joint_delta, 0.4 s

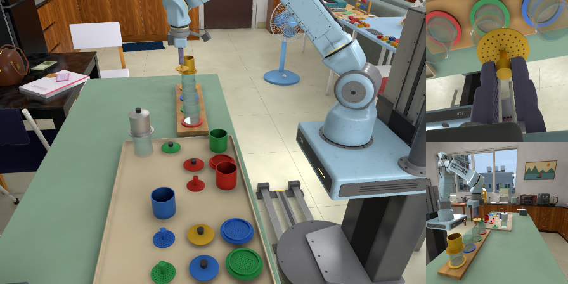R joints 37 39 12 78 -30 76 -44, 572 -294 1026, 0 -1 -100, -1 -100 1, 12. Torso joints 519. Base. Camera 587 881 1428, -9 -84 -54, -99 11 0

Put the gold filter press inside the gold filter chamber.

R565565481351471600362488
